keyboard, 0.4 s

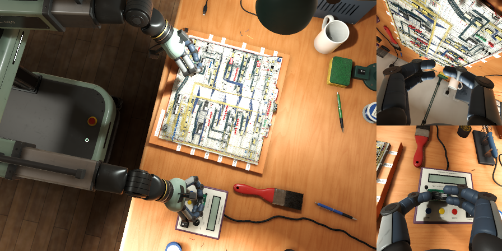R 34 940 -73, 66 71 -23, -14 -18 -97, 22, tips 0 -22 130, 12 15 130, -12 20 131. L 25 856 328, 60 76 -27, -3 35 93, 13, tips 0 16 130, 12 -14 131, -12 -14 131. Camera 1010, 0 99 17, 100 0 0

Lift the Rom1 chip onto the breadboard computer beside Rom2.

R> a8 r20 w32 x4
